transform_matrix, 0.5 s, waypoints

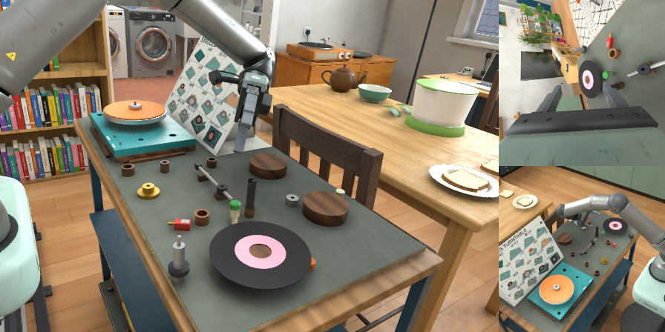R 524 -37 980, -55 -67 -50, 18 50 -85, 79. Base. Camera 155 -609 1249, 51 74 -44, 85 -53 8
matrix: -0.816 0.177 -0.550 0.524 0.557 0.495 -0.667 -0.037 0.154 -0.851 -0.503 0.980; gripper: 0.079
base: 0.000 0.000 0.000

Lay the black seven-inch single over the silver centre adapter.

matrix: -0.673 0.210 -0.709 0.539 0.740 0.192 -0.645 -0.142 0.001 -0.959 -0.285 0.912; gripper: 0.082
